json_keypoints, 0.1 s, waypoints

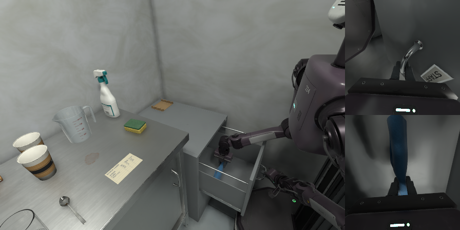R 391 -172 456, 1 0 -100, -98 21 -1, 20. L 146 -122 526, 45 -69 -58, 69 -15 71, 12. Base. Camera 329 652 1401, 37 -76 -54, -92 -38 -9
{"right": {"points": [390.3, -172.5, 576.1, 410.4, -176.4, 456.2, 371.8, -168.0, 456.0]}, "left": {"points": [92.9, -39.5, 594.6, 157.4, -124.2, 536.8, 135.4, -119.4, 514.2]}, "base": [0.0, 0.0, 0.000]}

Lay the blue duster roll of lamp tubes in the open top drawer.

{"right": {"points": [391.6, -172.5, 530.6, 409.9, -176.8, 410.7, 374.1, -168.9, 410.5]}, "left": {"points": [92.8, -39.3, 593.9, 153.1, -122.7, 531.3, 139.3, -119.6, 517.1]}, "base": [-0.1, 0.2, 0.000]}
